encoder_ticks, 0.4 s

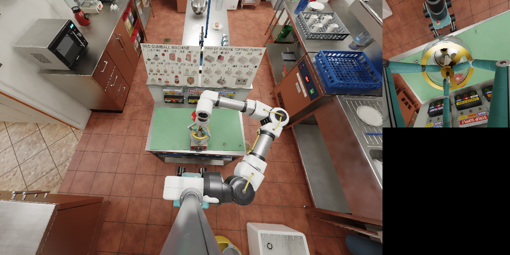R joints 96 35 -86 116 -82 94 -139, 375 -46 1192, 0 0 -100, 77 64 0, 30, tips 0 -21 167, 19 11 167, -19 11 167. Torso joints 524. Base. Camera 35 -4 2026, 40 3 -92, 6 -100 0
3144,2449,1066,3367,1112,3121,472,30,0,-21,167,19,11,167,-19,11,167,524,0,0,2048

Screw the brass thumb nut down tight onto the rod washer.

3136,2450,1076,3365,1110,3129,153,19,0,-16,164,12,7,164,-12,7,163,524,0,0,2048
